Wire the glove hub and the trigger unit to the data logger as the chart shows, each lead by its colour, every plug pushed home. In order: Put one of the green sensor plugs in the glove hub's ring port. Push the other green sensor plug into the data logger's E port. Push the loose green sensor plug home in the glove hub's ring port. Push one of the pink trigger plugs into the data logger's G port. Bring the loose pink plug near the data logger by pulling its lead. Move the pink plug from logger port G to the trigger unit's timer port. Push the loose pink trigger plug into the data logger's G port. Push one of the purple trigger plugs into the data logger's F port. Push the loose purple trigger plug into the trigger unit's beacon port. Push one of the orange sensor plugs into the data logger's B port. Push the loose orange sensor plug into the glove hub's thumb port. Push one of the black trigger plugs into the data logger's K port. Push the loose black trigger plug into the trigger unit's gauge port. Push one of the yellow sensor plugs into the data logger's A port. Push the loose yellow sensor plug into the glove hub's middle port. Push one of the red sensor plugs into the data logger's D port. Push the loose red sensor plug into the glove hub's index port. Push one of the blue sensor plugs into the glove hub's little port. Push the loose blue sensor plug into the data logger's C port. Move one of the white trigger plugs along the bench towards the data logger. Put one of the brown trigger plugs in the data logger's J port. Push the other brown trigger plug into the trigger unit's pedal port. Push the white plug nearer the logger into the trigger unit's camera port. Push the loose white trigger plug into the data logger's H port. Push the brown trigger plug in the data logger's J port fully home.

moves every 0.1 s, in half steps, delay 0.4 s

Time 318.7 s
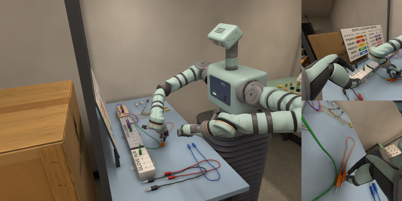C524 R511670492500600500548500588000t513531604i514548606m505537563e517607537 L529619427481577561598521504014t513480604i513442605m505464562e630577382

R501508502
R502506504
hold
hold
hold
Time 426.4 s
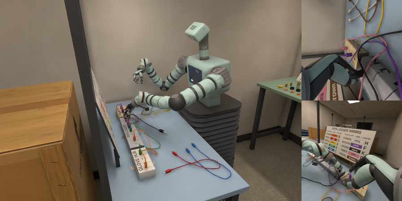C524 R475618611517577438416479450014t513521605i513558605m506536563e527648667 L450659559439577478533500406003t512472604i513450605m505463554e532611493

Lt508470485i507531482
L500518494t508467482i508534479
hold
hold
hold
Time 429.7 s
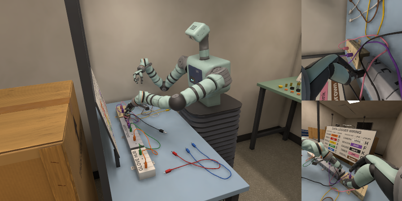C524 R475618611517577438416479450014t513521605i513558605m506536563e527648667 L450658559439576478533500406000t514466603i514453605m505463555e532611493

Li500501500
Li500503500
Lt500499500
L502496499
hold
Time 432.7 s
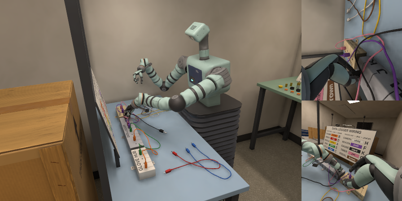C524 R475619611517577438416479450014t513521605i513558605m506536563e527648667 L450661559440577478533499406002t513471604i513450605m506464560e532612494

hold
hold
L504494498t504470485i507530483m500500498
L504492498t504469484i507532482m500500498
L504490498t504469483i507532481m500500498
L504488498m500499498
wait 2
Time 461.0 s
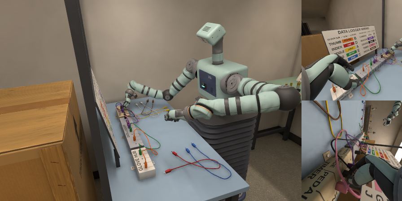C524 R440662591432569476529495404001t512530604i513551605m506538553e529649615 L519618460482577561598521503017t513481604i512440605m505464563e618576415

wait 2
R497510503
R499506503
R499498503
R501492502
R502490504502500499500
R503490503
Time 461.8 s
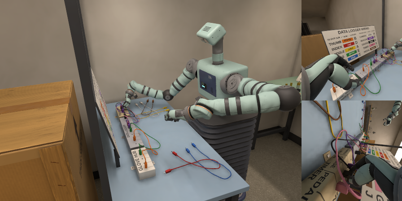C524 R440662591432569476529495404001t511530604i513551605m506538553e529649615 L519618460482577561598521503017t513481604i512440605m505464563e618576415

R503490503
hold
hold
hold
hold
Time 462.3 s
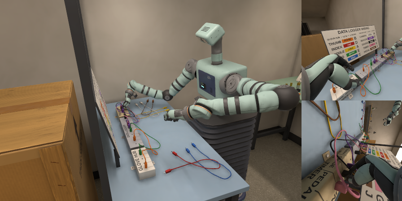C524 R440661591433570477529496404001t513530604i513551605m506538553e529649616 L518618460482577561598521502017t513481604i512440605m505464563e618575415

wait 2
Rt501519493i503481493
Rt500499500i500499500
Ri500501500
Rt500498500i500501500
Rt500498499i500501499
Rt500498499i500501499
Rt500491500i500507499m500499504
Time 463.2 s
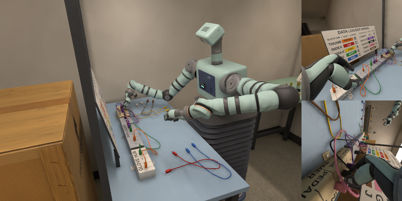C524 R440660591433570477529496404004t514529604i513553606m506538553e529649616 L518618461482577561598521502017t513481604i512440605m505464563e618575415

Rt499492501i500509500m500500505
Rt499493501i500506500m500500505
Rt499493501i500501501m499500505
Rt498492501m499500504
Rt498492501i499499501m500499504
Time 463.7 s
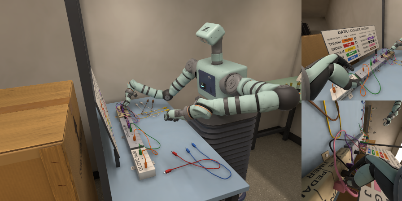C524 R440660591433570477529496404011t514525604i513559605m506537555e529649616 L518618460482577561598521503017t513481604i512440605m505464563e618575415

Rt498491501m500500502
R502496504t498490501i499500500
R504490505m500500501
R512480508t497490501
R525466513t497490501
R537452517e514506518
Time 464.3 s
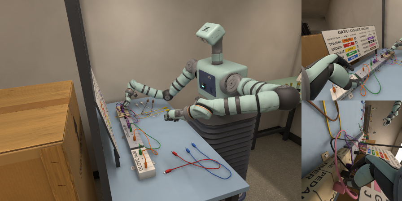C524 R441660591433570477529496404012t514523604i513559606m505537562e530649616 L519618460482577561598521503017t513481604i512440605m505464563e618575415

R551444518t500501500e520508527
R567442520t501505500e529508540
R576446523t501506499e538508549
R580452526e542506554
R572462522e537504548
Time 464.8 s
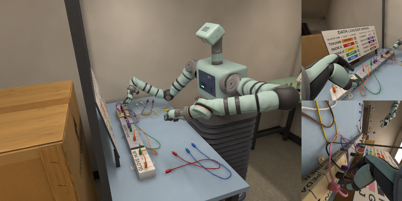C524 R447652594432570477528496404023t511513605i512559606m505536562e533651621 L518618461482577561598521502017t513481604i512440605m505464563e618575415

R552474515
R530484509
hold
hold
hold
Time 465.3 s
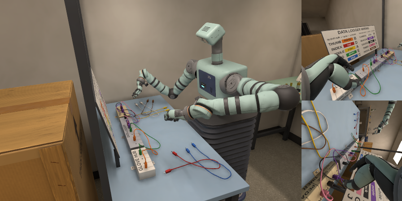C524 R466639600432570477528496404016t512519604i512559606m505536562e544653633 L519618461482577561598521502017t513481604i512440605m505464563e618575415

hold
B500499500
B500490501
B500476502
B500466503
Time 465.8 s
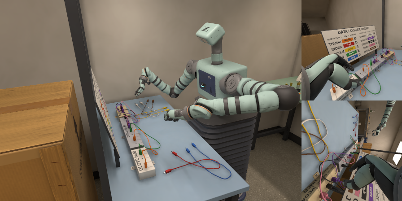C524 R468638600433570477529496404016t512519604i512559606m505536562e544652634 L518618461482577561598521502017t513481604i512440605m505464563e618575415

B500465503
B500474502
hold
hold
hold
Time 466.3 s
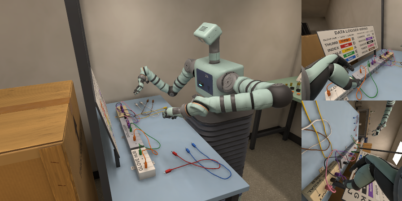C524 R464639612433570476529495405016t512519604i512559606m505536562e540652647 L515618473481577561598521503017t513481604i512440605m505464563e616575427

hold
hold
hold
hold
hold
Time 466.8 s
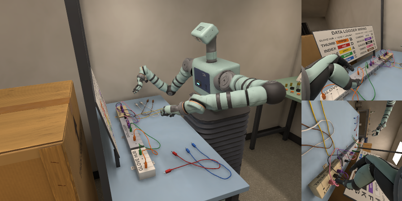C524 R464638612433570476530496405016t512519604i512559606m505536562e539652649 L515619473481577561598521504017t513481604i512440605m505464563e615575430

hold
R515496494503500492500t500502500i500498499
R527498493506498482500t501504499i501493498
R544500491510498468500t500501501i500499500
R562504483516498455500t501504499i501495499
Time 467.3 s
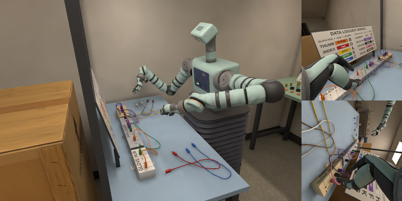C524 R464638614433570476530496405016t512519604i512559606m505536562e539652649 L515618475481577561598521503017t513481604i512440605m505464563e615575430

R573510477518496445500t501512497i502488497m500500498e485440563
R576518473522494437500t500499500i500502500m500501500e476434553
R569526474523496434500m500500501e471436540
R564534476523496434500t499493502m500500501e469444524
R563538479521496435500e467456509
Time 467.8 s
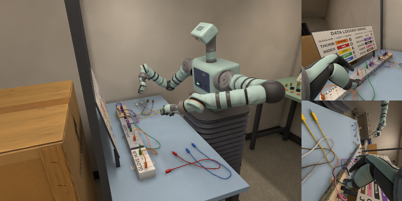C524 R478641610461591485530497405008t513524603i514553604m505536562e538642663 L515618475481577561598521503017t513481604i512440605m505464563e615575430

R563540479521498435500e469470498
R566542477521498440500e473486487
R568540476520498444500e480498482
R564536478517498452500
R556532479514498460500
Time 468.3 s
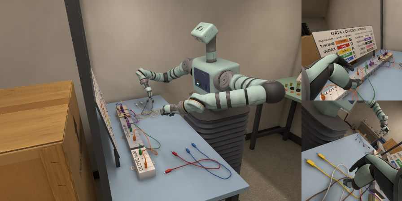C524 R498651604522597507532499405014t512521605i513558605m505537562e530629669 L515618475481577561598521503017t513481604i512440605m505464563e615575430

R543522484510500472500
R527512491507500484500
R514504498501500493500
hold
R503498501500500500500
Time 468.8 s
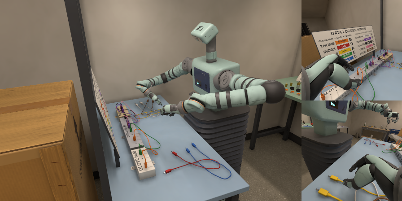C524 R515661598559578522534500406014t512521605i513558605m505537562e527630665 L515618475481577561598521503017t513481604i512440605m505464563e615575430

hold
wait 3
R508504503
R516512507500498500500
R527522513500494500500
R535532516500492500500
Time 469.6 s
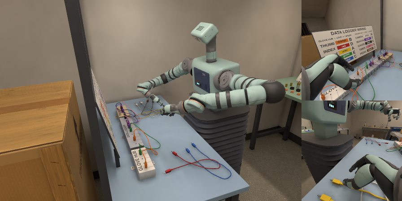C524 R517662598562575522534500406014t512521605i513558605m505537562e527630664 L515618475481577561598521503017t513481604i512440605m505464563e615575430

R532534515498494501500
R527534513498496501500e527524502
R518528508500496500500e518522497
R508522503
R503514501
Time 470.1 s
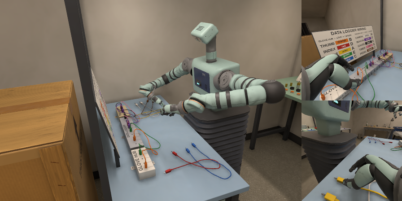C524 R523668600561575525538500407014t512521605i513558605m505537562e533634666 L515618475481577561598521503017t513481604i512440605m505464563e615575430

R501508502
hold
hold
Rt500504500i500499500
Rt500506500i500497500
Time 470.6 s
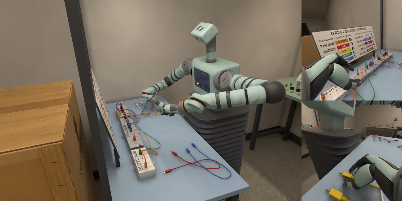C524 R526675602560575526540500408014t512521605i513558605m505537562e535638666 L515618475481577561598521503017t513481604i512440605m505464563e615575430

Rt500506500
Rt500506500i500496501
Rt499505500
Rt499505500i500496500
Rt499505500i500493500
Rt499505500i500493500
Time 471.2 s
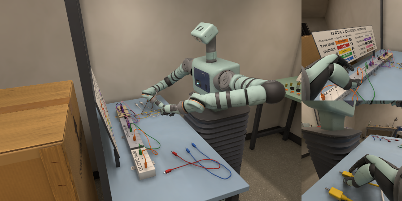C524 R526675602560576526540500408007t514526605i513555605m505537562e535638666 L515618475481577561598521503017t513481604i512440605m505464563e615575430

Rt500504499i501496499
Rt501512495i502489495m500500498
R503500501t501519492i503482492m500500497
Rt501515494i502486494
Rt500509497i502492497m500500497
